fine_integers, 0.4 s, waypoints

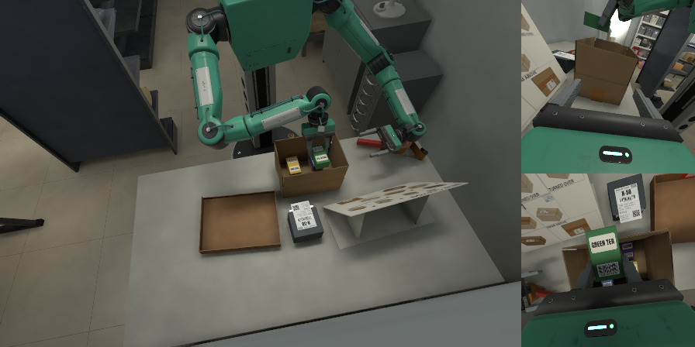R 570 17 254, 36 -5 -93, -18 -98 -2, 49. L 552 272 148, -12 -99 -8, -99 11 6, 100. Base. Camera 1055 -326 1066, -50 11 -86, 33 94 -7
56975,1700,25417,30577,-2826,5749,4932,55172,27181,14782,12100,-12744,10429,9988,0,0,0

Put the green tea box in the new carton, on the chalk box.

55618,5368,11816,30633,-2516,5119,4438,55181,27198,14770,12099,-12741,10432,9988,4,7,-1
